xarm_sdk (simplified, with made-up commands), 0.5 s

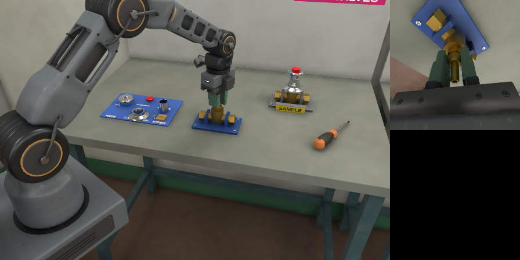R 602 -20 907, 0 0 -100, 100 -3 0, 20. Base. Camera -95 -588 1430, 59 57 -57, 68 -73 -2
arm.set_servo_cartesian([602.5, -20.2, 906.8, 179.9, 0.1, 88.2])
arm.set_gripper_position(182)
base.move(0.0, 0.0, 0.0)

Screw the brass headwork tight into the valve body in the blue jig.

arm.set_servo_cartesian([602.3, -19.2, 906.7, 179.9, 0.0, 61.1])
arm.set_gripper_position(0)
base.move(0.2, 0.0, 0.0)
